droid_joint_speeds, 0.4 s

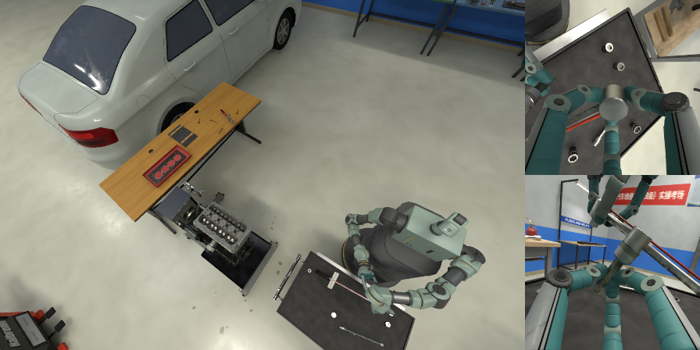R joints -6 25 -20 130 -7 -9 144, 463 -115 958, 84 47 28, 54 -77 -34, 3, tips 0 -15 146, 2 5 144, -7 4 143. L joints 110 -19 -106 45 164 -147 28, 521 -50 1044, 0 48 -88, 1 88 48, 23, tips 0 23 145, 17 -11 146, -13 -9 145. Torso joints 322. Base. Camera 789 -522 2515, -37 -34 -87, -56 82 -9

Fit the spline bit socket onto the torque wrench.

[0.22, -0.33, -0.31, -0.19, -0.35, -0.16, 0.12, 0.75, 0.000, 0.000, 0.000, 0.000, 0.000, 0.000, 0.000, 0.000, 0.000, 0.00, 0.00, 0.00, 0.00, 0.00, 0.00, 0.00, 0.85, 0.000, 0.000, 0.000, 0.000, 0.000, 0.000, 0.000, 0.000, 0.000, -0.001, 0.000, 0.000, 0.000]
